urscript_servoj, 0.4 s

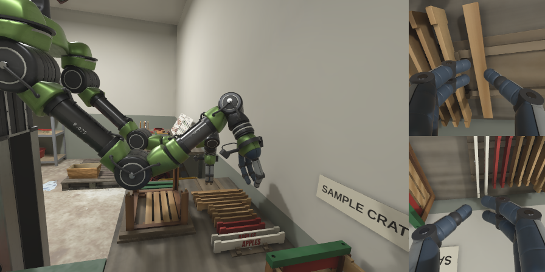R joints 5 39 92 -37 -106 -109, 700 -331 250, 29 4 -96, -3 100 4, 12, tips 0 -15 145, 12 14 146, -12 14 146. L joints -17 41 60 -33 -100 -94, 685 78 74, -3 -14 -99, 25 96 -14, 18, tips 0 18 146, 12 -17 146, -12 -17 146. Torso joints 619. Base. Camera 393 -850 490, 26 95 -18, 97 -25 6
servoj([0.0888, 0.6884, 1.5990, -0.6520, -1.8435, -1.9055]) # right
rq_move(230) # right
set_thumb([0.000, -0.015, 0.145]) # right
set_index([0.012, 0.014, 0.146]) # right
set_middle([-0.012, 0.014, 0.146]) # right
servoj([-0.2950, 0.7119, 1.0546, -0.5681, -1.7498, -1.6372]) # left
rq_move(219) # left
set_thumb([0.000, 0.018, 0.146]) # left
set_index([0.012, -0.017, 0.146]) # left
set_middle([-0.012, -0.017, 0.146]) # left
set_torso([0.619])
set_base([0.000, 0.000, 0.0000])

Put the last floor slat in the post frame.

servoj([0.0887, 0.6881, 1.6006, -0.6518, -1.8444, -1.9062]) # right
rq_move(229) # right
set_thumb([0.000, -0.015, 0.146]) # right
servoj([-0.3299, 0.8515, 0.7131, -0.6384, -1.7491, -1.3117]) # left
set_thumb([0.000, 0.019, 0.145]) # left
set_index([0.012, -0.017, 0.147]) # left
set_middle([-0.012, -0.017, 0.147]) # left
set_base([0.000, 0.000, -0.0002])
